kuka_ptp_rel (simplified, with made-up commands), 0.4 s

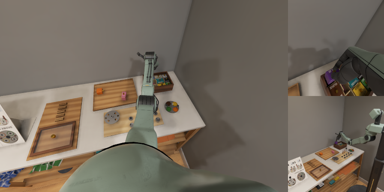R joints 24 53 54 -6 -69 42, 844 -322 156, 26 22 -94, 52 -85 -5, 0, tips 18 41 148, 22 67 150, 8 52 80, -13 44 75. Torso joints 632. Base. Head -19 52. Camera 102 -25 786, 59 -20 -78, -33 -95 0

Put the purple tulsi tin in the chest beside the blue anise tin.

PTP_REL {A1 0.02, A2 -0.67, A3 -1.79, A4 -0.03, A5 2.70, A6 0.62}
